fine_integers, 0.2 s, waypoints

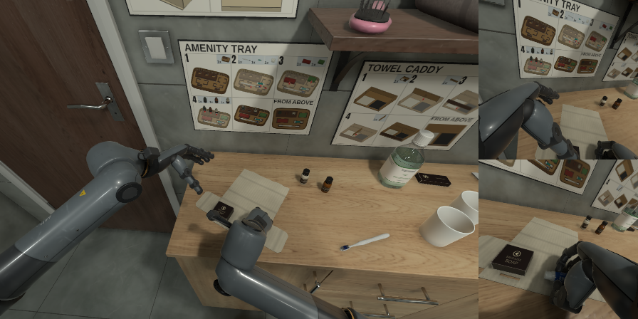R 427 15 801, 14 25 -96, 81 -59 -4, 6, tips 18 29 108, 25 58 109, 6 44 66, -13 42 59. L 498 143 960, 0 -71 -71, -100 0 1, 96, tips 17 13 122, 29 -106 123, 6 -107 125, -18 -107 121. Base. Camera 131 8 1387, 70 7 -71, 10 -100 0
42727,1498,80115,-26424,-13325,-3576,561,1786,2917,10777,2497,5842,10927,560,4414,6575,-1341,4175,5854,49796,14327,96013,17664,-17525,7191,9600,1693,1272,12194,2906,-10602,12347,560,-10691,12459,-1799,-10701,12100,0,0,0

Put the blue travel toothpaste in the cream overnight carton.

42732,1482,80052,-26416,-13335,-3575,13,1793,3319,10667,2493,5397,10704,560,4412,6585,-1354,4171,5863,49793,14306,96020,17664,-17526,7191,9600,1683,1261,12197,2905,-10594,12350,560,-10686,12460,-1800,-10705,12098,2,-1,-2
